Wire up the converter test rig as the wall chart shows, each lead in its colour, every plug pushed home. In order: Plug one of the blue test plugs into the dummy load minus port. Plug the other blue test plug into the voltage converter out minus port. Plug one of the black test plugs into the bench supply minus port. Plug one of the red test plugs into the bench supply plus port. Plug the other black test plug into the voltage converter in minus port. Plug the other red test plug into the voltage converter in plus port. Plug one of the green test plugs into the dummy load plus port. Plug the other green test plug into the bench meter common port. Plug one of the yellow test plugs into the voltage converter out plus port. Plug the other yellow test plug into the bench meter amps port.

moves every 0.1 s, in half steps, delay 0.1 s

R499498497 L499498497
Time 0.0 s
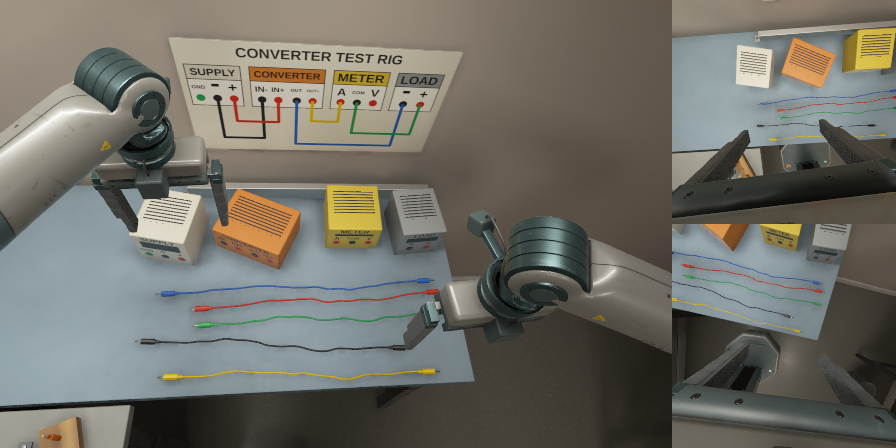C559 R560653294500600500599500515128e637600260 L452648334500600500599500515128e410596261

B503498499
B511493498
B522487495
B533480493
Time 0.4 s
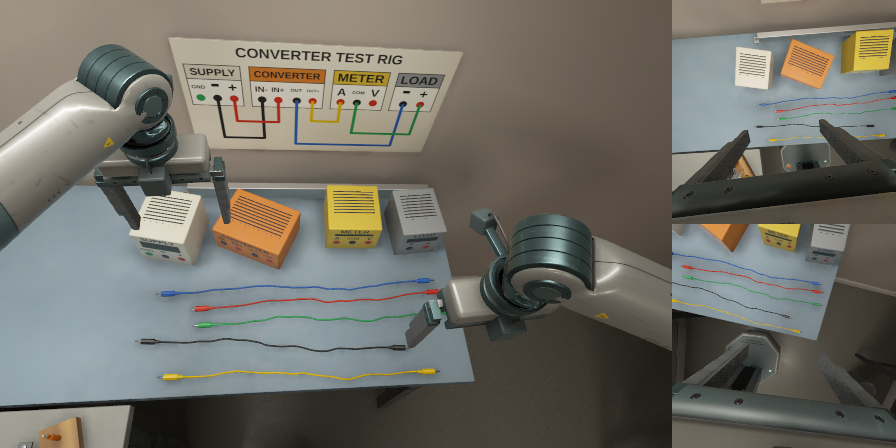C559 R562652295500600500599500515128e638600262 L453647336500600500599500515128e411596264

R503504507 B542474491
B549470490
B552469489
B552469488
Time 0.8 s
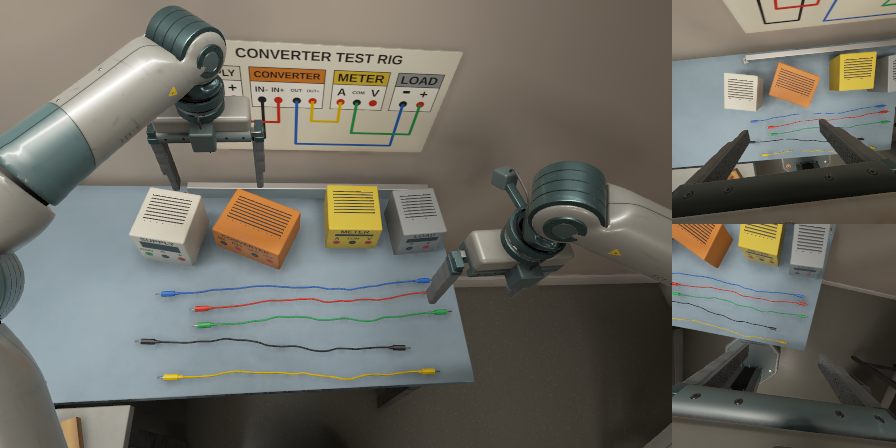C559 R573653314500600500599500512128e647600276 L466648358500600500599500512128e421596284

B550470489
B545472490
B537477492
B528483494
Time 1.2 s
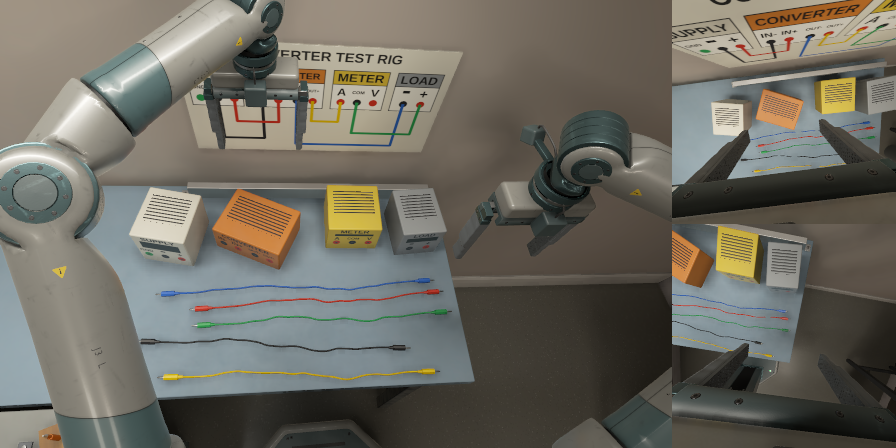C559 R587653334500600500600500509128e660600294 L481648381500600500600500509128e433596308

B517490496
L491496492
hold
hold
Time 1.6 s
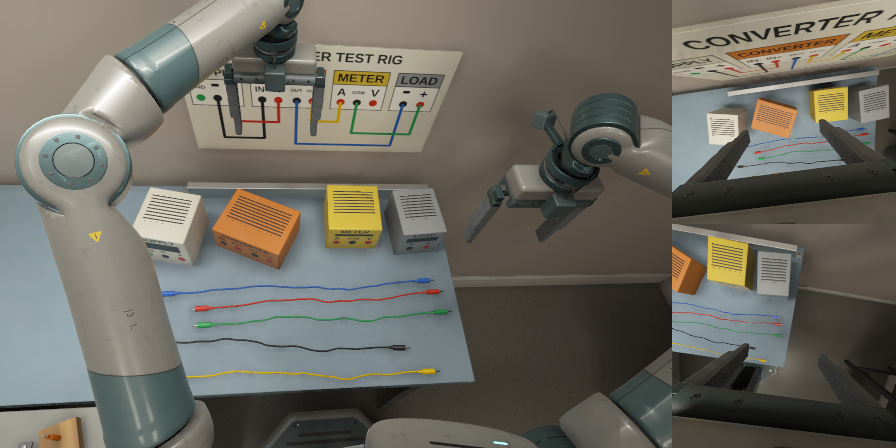C559 R591653339500600500600500508128e665600301 L486648388500600500600500508128e438596318

hold
hold
hold
hold
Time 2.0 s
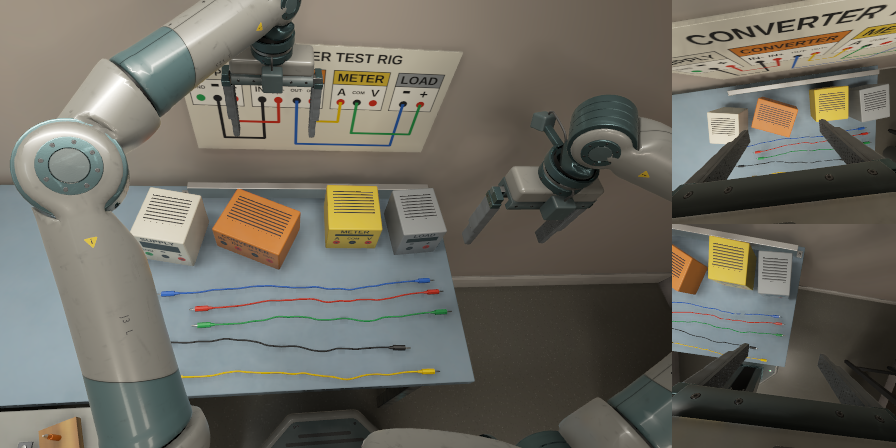C559 R591653339500600500600500508128e665600300 L485648387500600500600500508128e438596318

hold
hold
L499500497
L506504499499498497500
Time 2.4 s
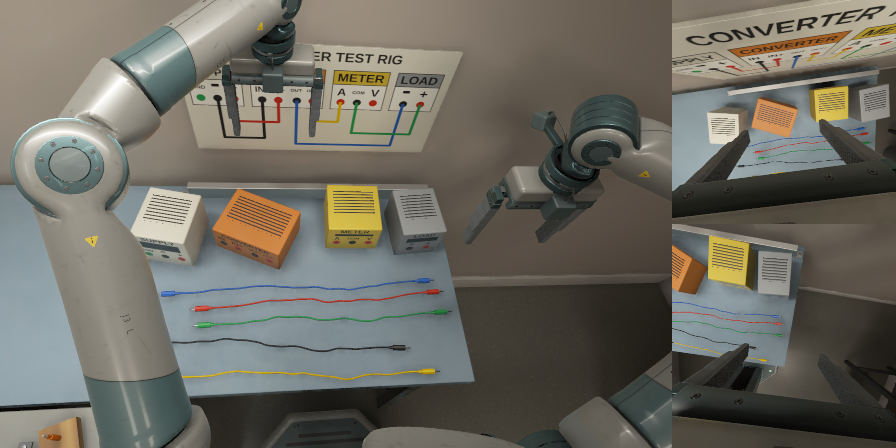C559 R591653339500600500600500508128e665600300 L485648387500600500600500508128e438596318

L516508499497496493500
L528512495498494489500
L541516494497492483500
L553520490496490478500
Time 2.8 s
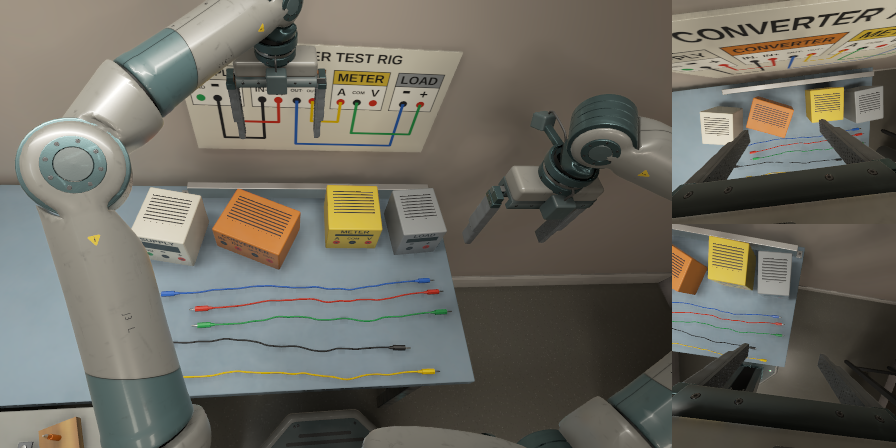C559 R591653339500600500600500508128e665600301 L489650387504600499599496510128e438597318

L566524490493486471500
L578524486490482466500
L590522482486478461500
L598518478482474456500
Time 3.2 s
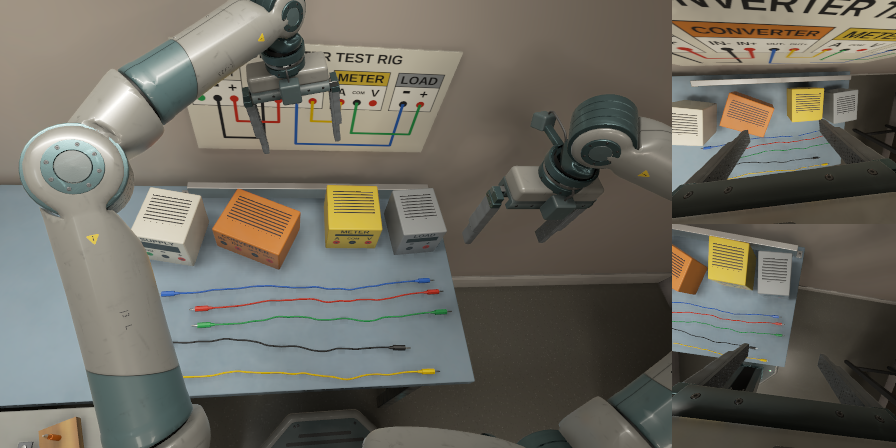C559 R591653339500600500600500508128e665600301 L500654386521598496596481520128e437602321

L608510475477470452500e485548519
L613500471470466448500e484552520
L615488468463462445500
L616474466455460442500
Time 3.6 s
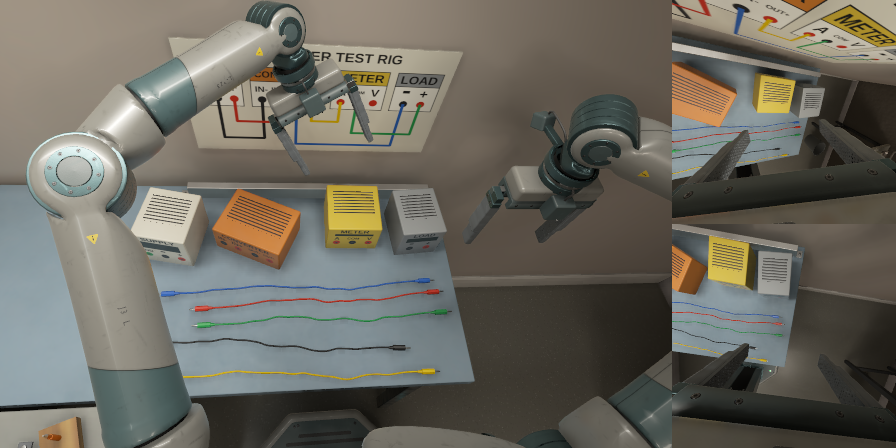C559 R591653339500600500600500508128e665600300 L519656382548587489582460540128e434609323

L613458467446456441500
L607442469437454440500
L595426476428454438500
L582414484418454439500e474588516
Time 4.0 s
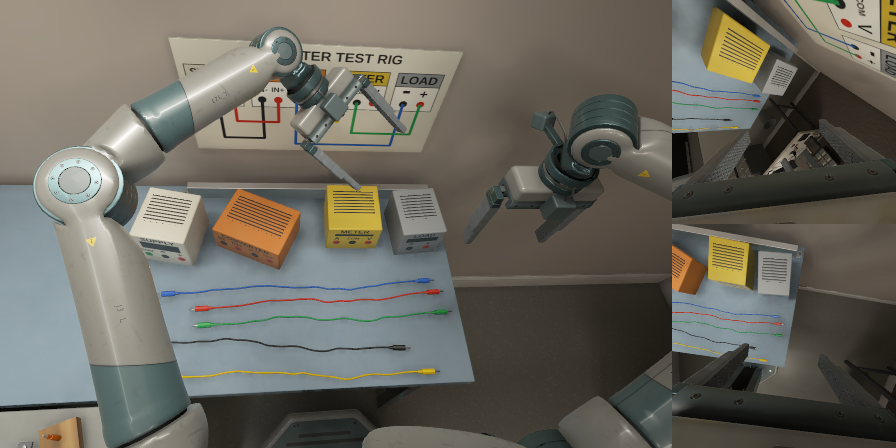C559 R591653339500600500600500508128e665600300 L538649377577561482552455572128e430619326

L562402494408456439500e474594513
L543394508398458439500e472600509
L521390522390460438500
L499394536381466440500
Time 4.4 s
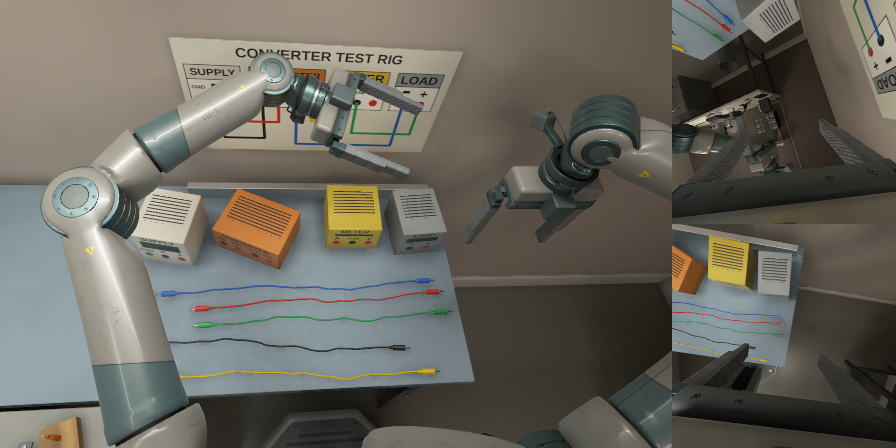C559 R591653339500600500600500508128e665600300 L549633377597519483519490598128e425633328

L476402552374470439500
L457416565368478440500e471600492
L444432578364482440500e474598492
L436452585361488440500e479594488
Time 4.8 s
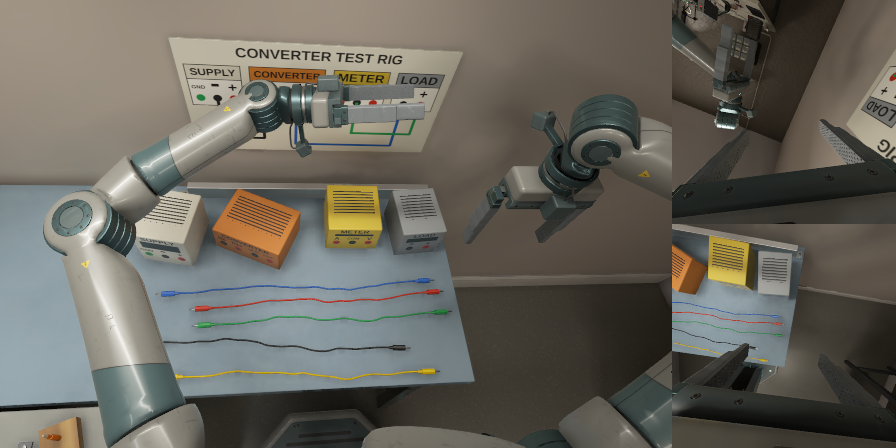C559 R591653339500600500600500508128e665600300 L546617386598479502510556582128e420647327

L435474586362494443500e484584489
L440496583363500444500e486570488
L452520576365504445500
L468536568366506448500
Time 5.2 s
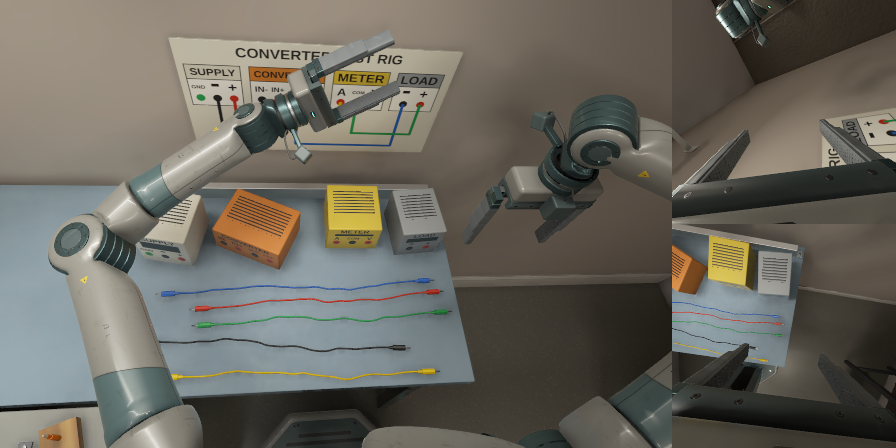C559 R591653339500600500600500508128e665600301 L535613401587462532534592518128e416661325

L486550556369508453500
L504564539372510457500
L521574522375510462500e514506507
L535584505378508469500e515492510
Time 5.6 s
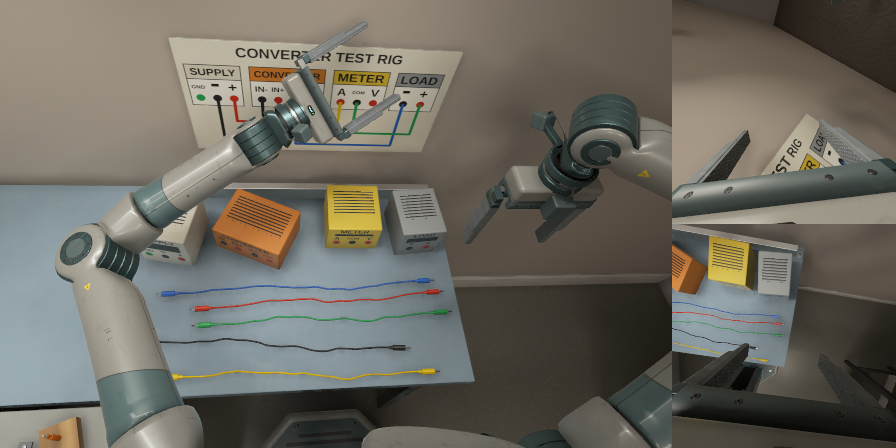C559 R591653339500600500600500508128e665600300 L533622410579473555557565450128e415667324

L543600494377506473500e518482513
R501504506 L553624490377506478500e519474515
L560626476379506482500e520466516
L559620453388504486500e519464515
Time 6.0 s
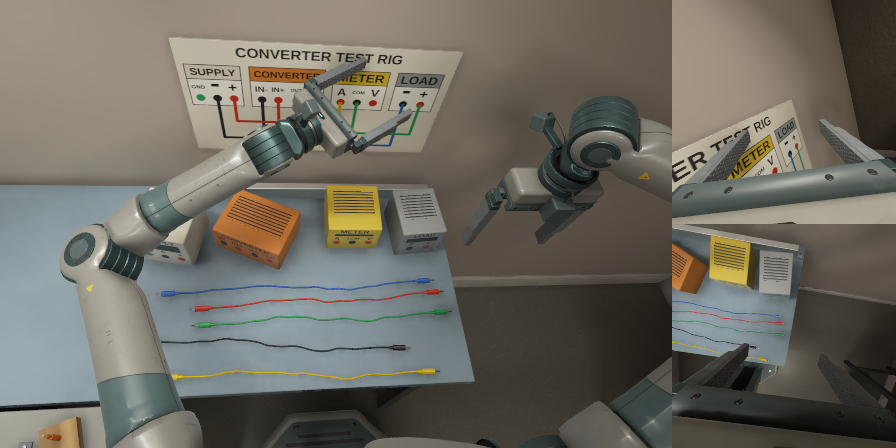C559 R590652339500600500600500508128e665600301 L539637408578501563562508422128e418667326

L548596427396500491500
L535590407402496498500
L522588401406492503500
L515588401411488506500
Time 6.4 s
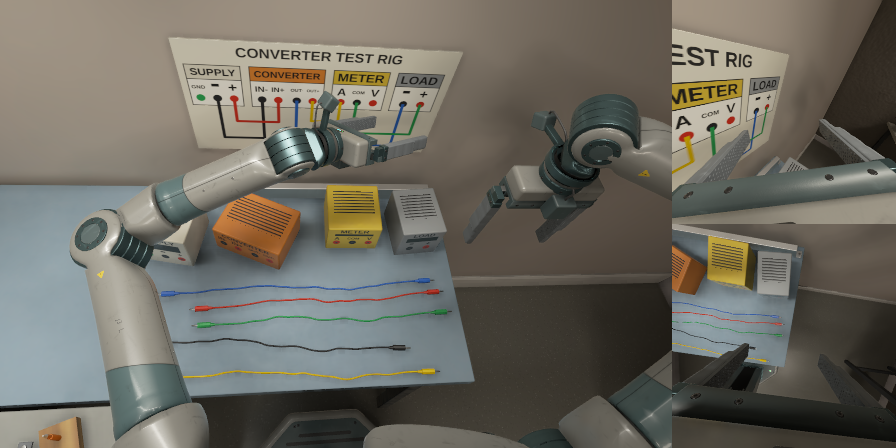C559 R591653339500600500600500508128e665600301 L548655397578533553562458434128e422662329

L508584401417486511500
L501576401425486514500
L493568401431486518500
L487558403439486518500
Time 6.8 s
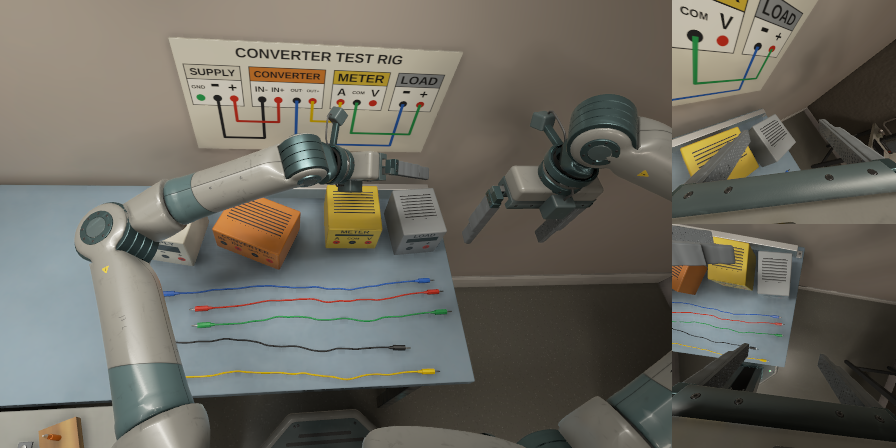C559 R591653339500600500600500508128e665600301 L549670380572559536569436466128e425659330

L483552405445486520500
L479546415449486521500
L477538421456488521500e514488507
L476530430462488520500e514494507
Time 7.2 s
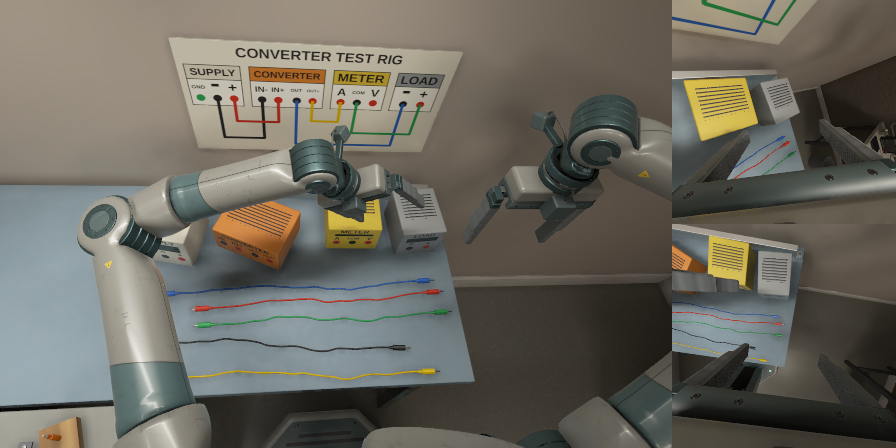C559 R591653339500600500600500508128e665600301 L546679365562576520578438494128e427655331

L476524437469490517500e513498506
L477520445474490516500e512498504
L480514455480492515500
L483512464485494511500
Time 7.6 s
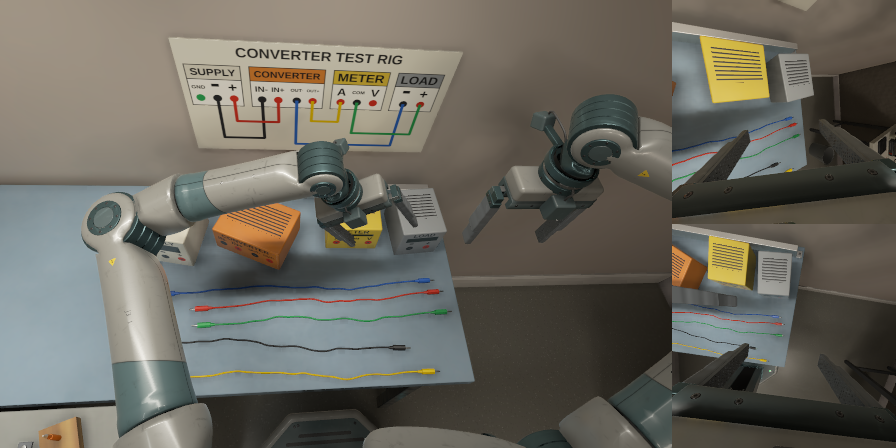C559 R591653339500600500600500508128e665600301 L543683355553585509584447510128e429654332

L487506474489496509500
L490504483
hold
hold
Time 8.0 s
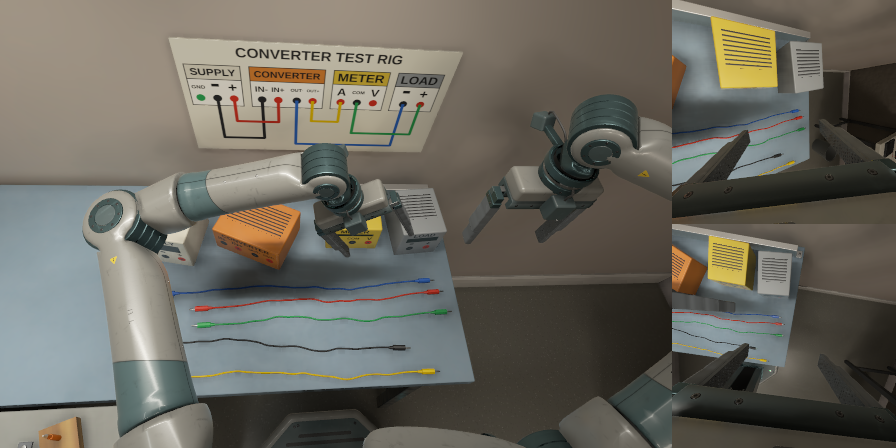C559 R591653339500600500600500508128e665600301 L541685351548588505586452516128e429653333

hold
hold
hold
L498498496
L498496496
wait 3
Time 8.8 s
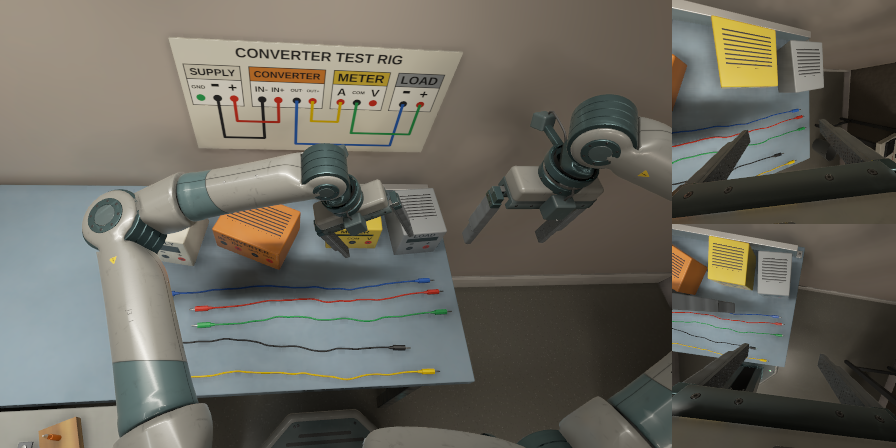C559 R591653339500600500600500508128e665600301 L541684350548588504586452516128e429653333

R497508501500508500460 L505500513500500500460
R495520504500516500460 L516504533500500500460
R493536507500528500460 L530510562500500500460
R490548510500538500460 L540514583500500500460
R488556511500544500460 L548516599500500500460
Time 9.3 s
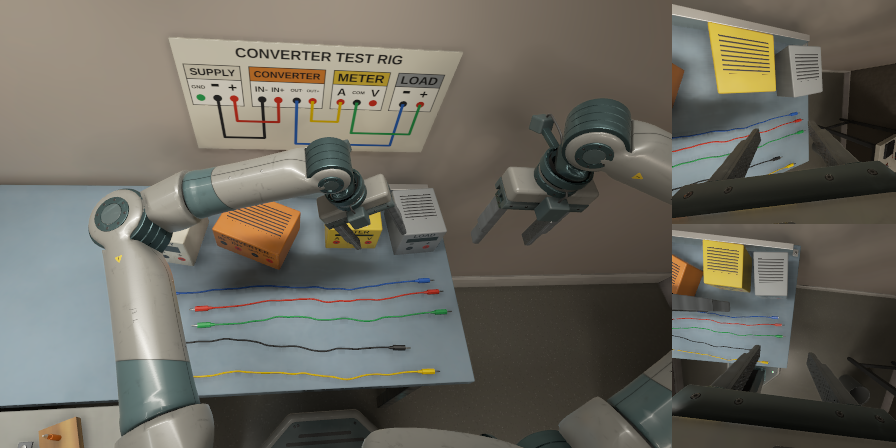C559 R590656340500600500600500500080e665601301 L543685355548588504586452516088e433653334

R486560513500546500472e491506516 L551516606500500500464
R486562513500548500500e489504516 L551516609
R486562513502548501500 L551516609
R486562513502548501500 L551516609
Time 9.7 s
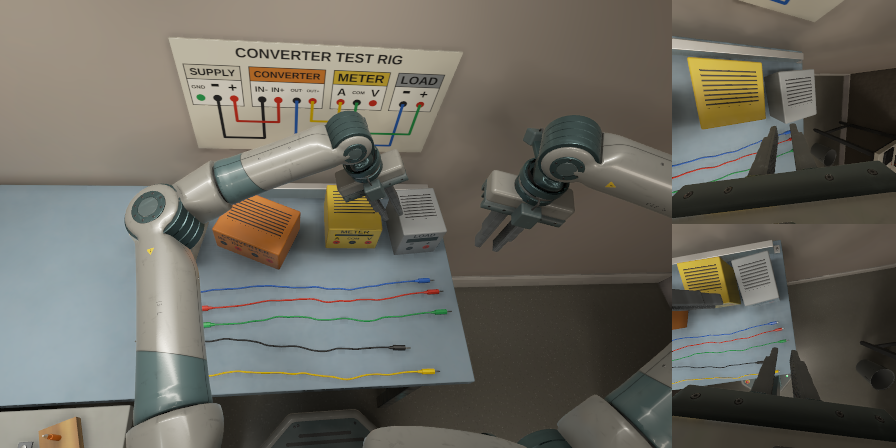C559 R589666343500600499596500474023e664602304 L552688373548588503587453516023e445654338

R486560513502548501500 L551518609
R486560513500548500500 L551516606
R488562511500546500500e486508524 L548516599
R489562509501546498500 L539510581
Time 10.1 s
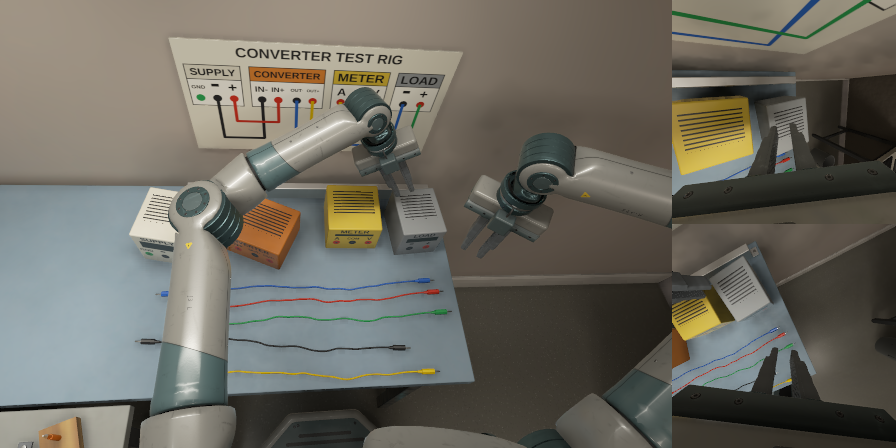C559 R587677345500600500585500447023e662604307 L560691392548588502587453516023e462654341

R490562510501548498500 L528508558503498499500
R490562508500548500500 L514502532
R489562509502548501500
R490562508502546501500
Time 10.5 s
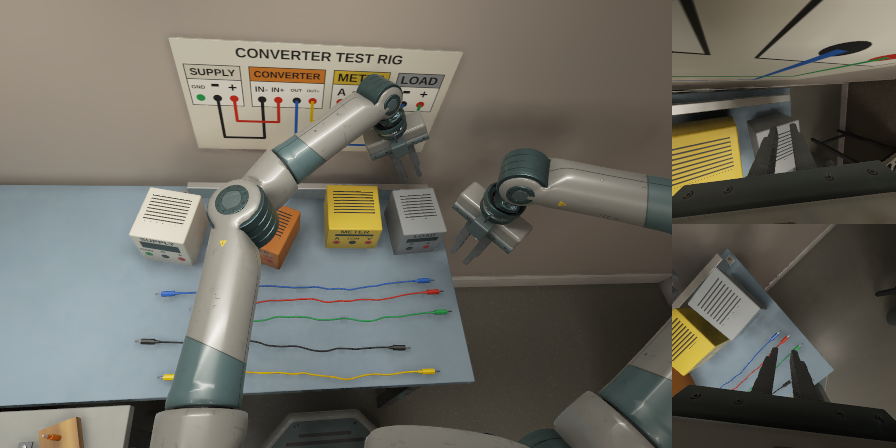C559 R585688347500600500567499426023e660605311 L566694404548588503587453516023e476653342

R490562508502546501500e483514525
R493562507500548500500e487520525
R493562507500548500500e491538530
R494562505500548500500e496546531
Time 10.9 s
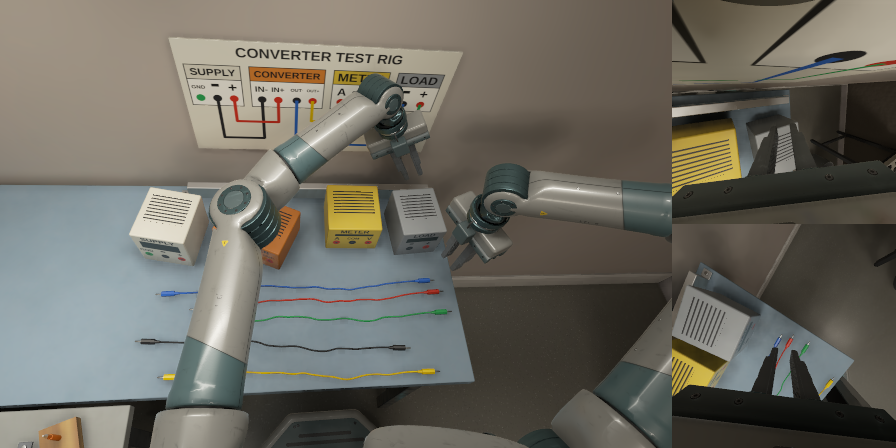C559 R584699349500600500544500410023e658608315 L566694404548588504587452516023e476653342

R494562505500544500500 L498498499
R495564504501538498500
R493566503501528498500e494546530
R493564503e502560528
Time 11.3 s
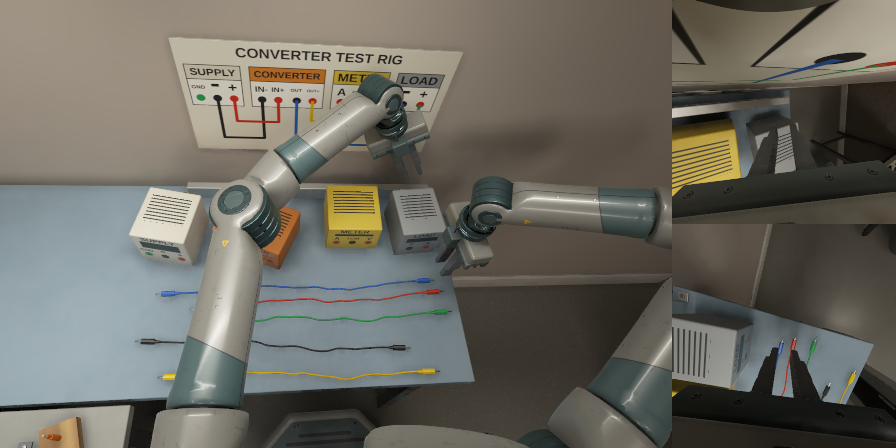C559 R583711350500600499518499402023e656614320 L566694404548588504587452516023e476653342

R494558501502506501500e503560524
R497538501e503536514
hold
hold
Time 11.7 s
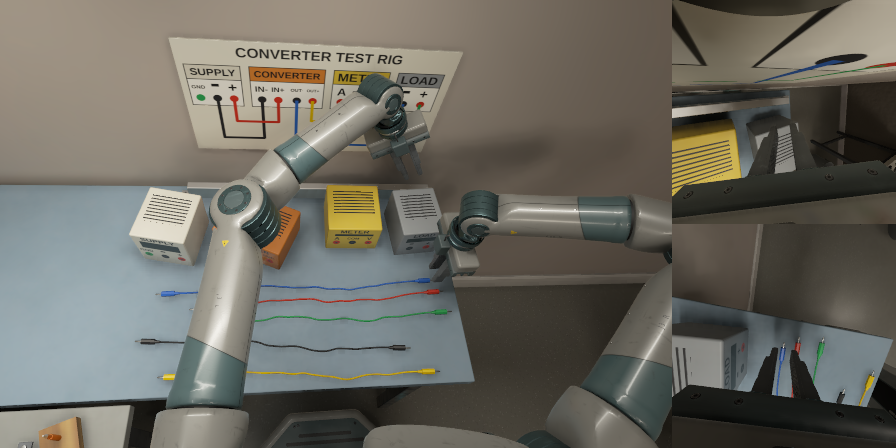C559 R582721351500600500511500401023e656623324 L566694405548588504587452516023e476653342

R498498496500500500500
hold
R499498497
hold
hold
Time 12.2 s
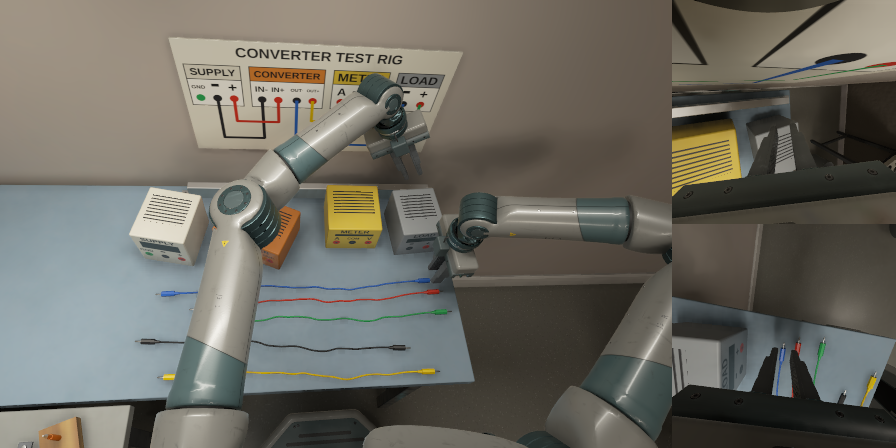C559 R582722351500600500511500401023e656623324 L566694405548588504586452516023e476653342

R498494496
hold
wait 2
R498498499
hold
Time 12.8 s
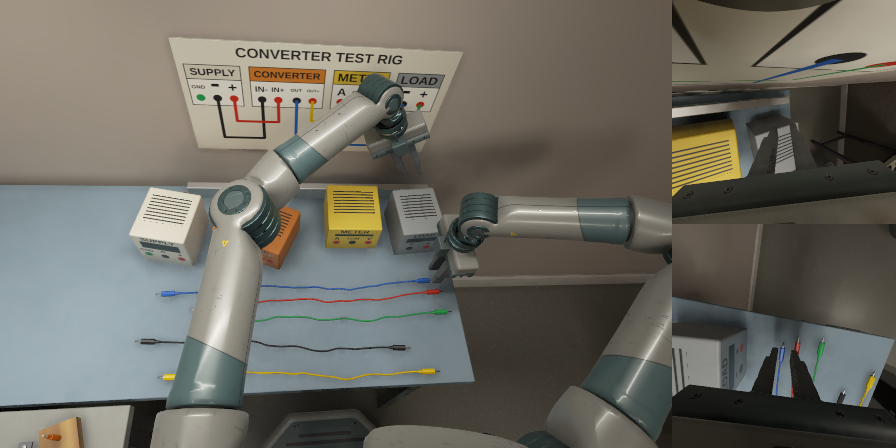C559 R582721351500600500511500401023e657623324 L566694404548588504586452516023e476653342

R494504498
R487514498
R478530497
R475544497500502500500
R478548497
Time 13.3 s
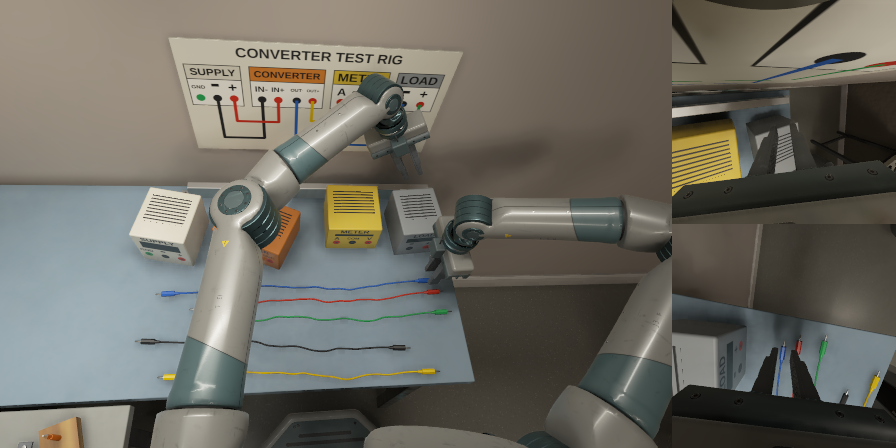C559 R580724351500600500511500401023e655624325 L566694404548588504587452516023e476653342

R484544499
R492532497
hold
hold
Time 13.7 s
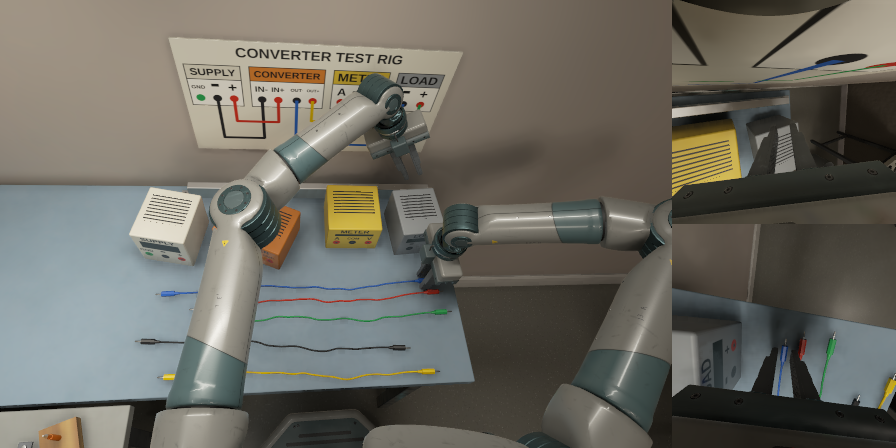C559 R578732351500600500510500401023e652628329 L566694405548588504587452516023e476653342

hold
hold
R498498499500500500477
hold
hold
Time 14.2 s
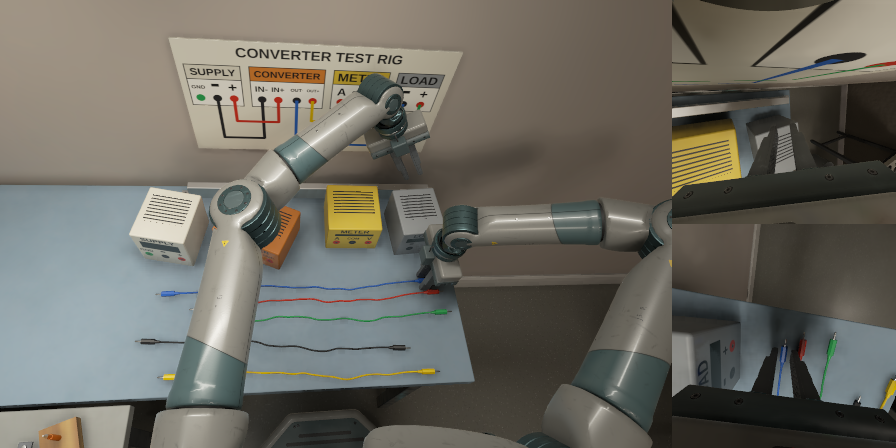C559 R578732350500600500510500401015e652629329 L566694404548588504586452516023e476653342

hold
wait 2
R504478498501496498500e501488496 L498494496
R510456500501490498500e510474485
R516428499500476500500e518464474 L498492496
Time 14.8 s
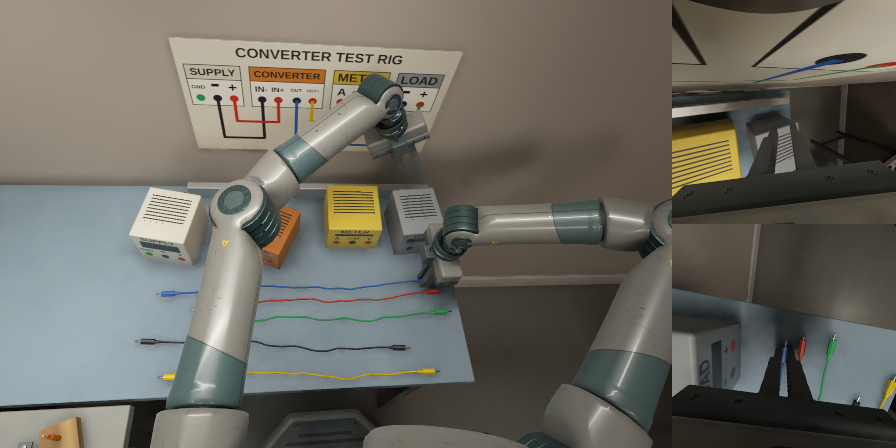C559 R578731351500600500511500401010e652628329 L566693404548588504587452516023e476653342

R520412499500464500500e526464467
R523404499500454500500e529462462
R523400499500450500500e527462461
R527402499500450500500
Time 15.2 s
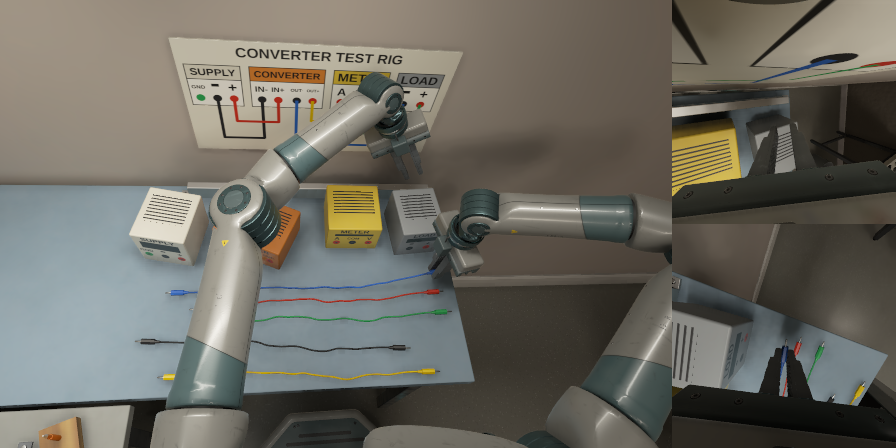C559 R582716351500600500532500405010e656622323 L566693404548588504587452516023e476652342

R534404500500450500500
R550416501499450497500
R567430502499450497500
R583452504499450497500e553512449
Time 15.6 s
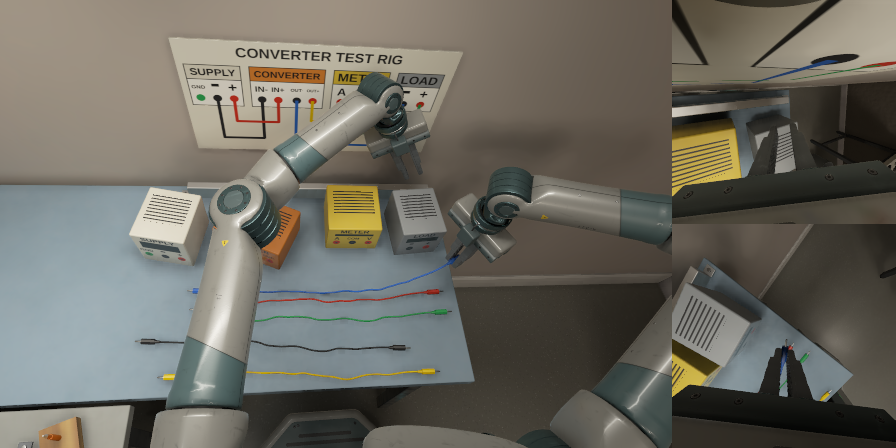C559 R589701351500600500559501419010e663617315 L566693404548588504586452516023e476652342

R590470504500452500500e558522445
R581486503500458500500
R559494502500466500500
R514498500499468497500
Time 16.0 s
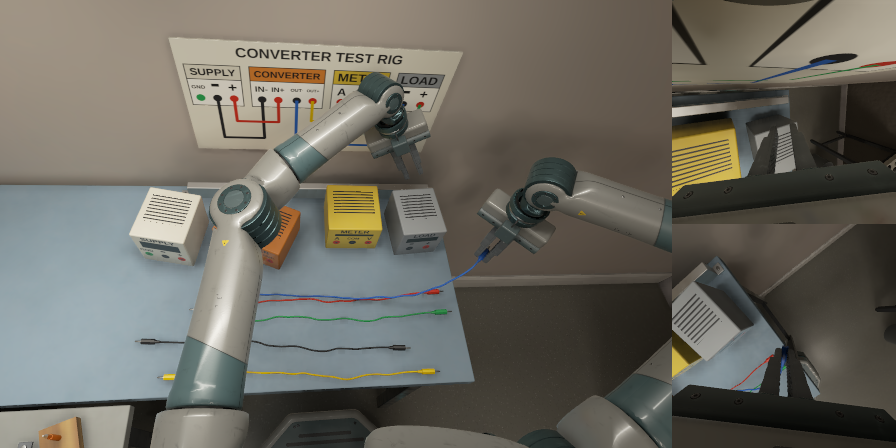C559 R603696352499600500578501438010e673620305 L567693404548588504587452516023e476652342

R468498500499468497500
R429498497501462498500
R407500494500456500500e440478558
R400508494500452500500e434480564
